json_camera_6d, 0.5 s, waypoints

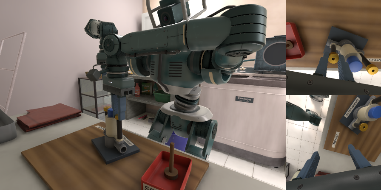R -143 -54 662, 0 98 22, -15 22 -96, 70. L -76 62 491, 0 97 23, -64 -18 75, 23. Base. Camera 1125, 0 -97 -23
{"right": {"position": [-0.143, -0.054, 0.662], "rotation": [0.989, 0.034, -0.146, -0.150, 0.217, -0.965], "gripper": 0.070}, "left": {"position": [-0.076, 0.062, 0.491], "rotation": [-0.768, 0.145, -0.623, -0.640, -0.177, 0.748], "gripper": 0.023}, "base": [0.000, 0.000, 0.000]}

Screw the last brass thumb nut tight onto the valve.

{"right": {"position": [-0.143, -0.053, 0.662], "rotation": [0.989, 0.034, -0.146, -0.150, 0.218, -0.964], "gripper": 0.070}, "left": {"position": [-0.076, 0.063, 0.490], "rotation": [-1.000, 0.003, -0.009, -0.009, -0.232, 0.973], "gripper": 0.038}, "base": [0.000, 0.000, 0.000]}
